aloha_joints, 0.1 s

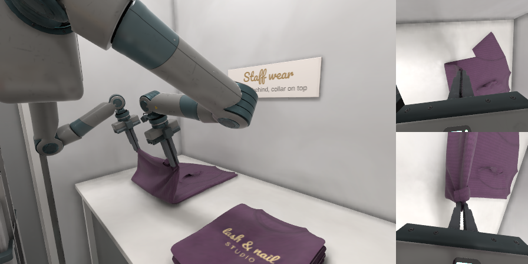R joints 57 15 -95 120 -142 99 11, 441 18 181, 30 1 -95, 95 4 30, 8. L joints -6 27 3 133 26 -106 -71, 427 363 181, 30 2 -95, 95 4 30, 4. Torso joints 935. Base. Camera 13 -675 454, 62 77 -18, 77 -63 -4
[-0.113, 0.478, 0.057, 2.326, 0.460, -1.858, -1.247, 0.03, 0.996, 0.257, -1.656, 2.101, -2.472, 1.727, 0.197, 0.06, 0.935, 0.000, 0.000, 0.000]

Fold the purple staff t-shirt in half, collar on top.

[-0.026, 0.478, 0.042, 2.291, 0.451, -1.847, -1.253, 0.01, 1.047, 0.261, -1.634, 2.066, -2.475, 1.708, 0.157, 0.06, 0.935, 0.000, 0.000, 0.000]
